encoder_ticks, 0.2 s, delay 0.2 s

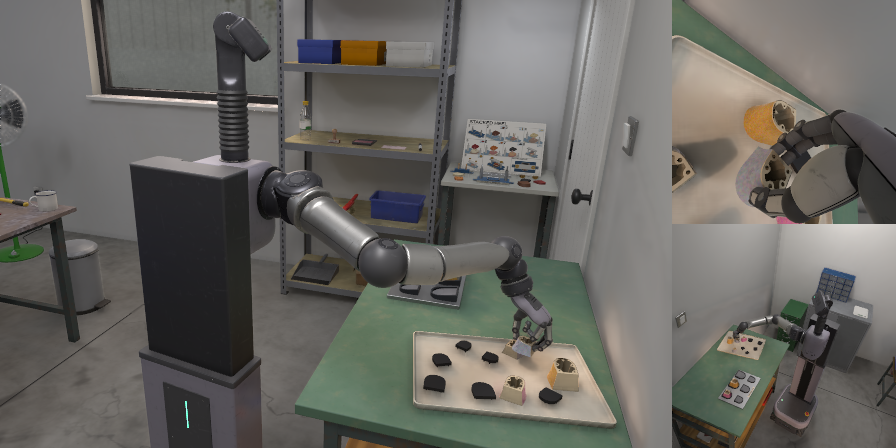R joints 110 125 70 89 52 77 -107, 165 -661 901, 4 15 -99, -22 -96 -15, 30, tips 13 16 105, 20 59 105, 6 59 105, -9 35 48. Torso joints 798. Base. Camera -926 -713 1505, 86 40 -33, 43 -90 2
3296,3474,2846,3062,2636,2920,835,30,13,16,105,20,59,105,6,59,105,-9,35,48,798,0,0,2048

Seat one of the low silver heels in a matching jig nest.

3290,3478,2851,3284,2597,3016,964,16,14,37,100,19,49,103,5,48,102,-9,36,48,798,0,0,2048
